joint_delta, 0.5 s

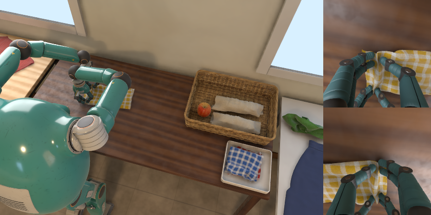R joints 89 20 -88 82 80 -73 -17, 421 53 777, 0 0 -100, -16 99 0, 6, tips 0 -11 145, 12 11 147, -12 13 146. L joints 97 29 -105 69 -79 60 -25, 531 64 778, 0 0 -100, 14 -99 0, 10, tips 0 15 145, 12 -14 146, -12 -12 146. Torso joints 469. Base. Camera -381 -610 2050, 56 15 -81, 28 -96 2

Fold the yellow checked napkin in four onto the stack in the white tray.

R499505500503499500499494t500509500i500492500m500493500 L499495502493501501498490t500494500i500507500m500508500 B500500500
